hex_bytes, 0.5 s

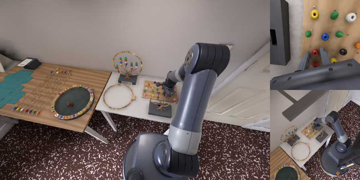R 252 685 447, 0 100 -1, -24 1 97, 32. Base. Camera 714, 0 81 59, 100 0 0

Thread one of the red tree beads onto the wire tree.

8007F9815800800800EC2800800800
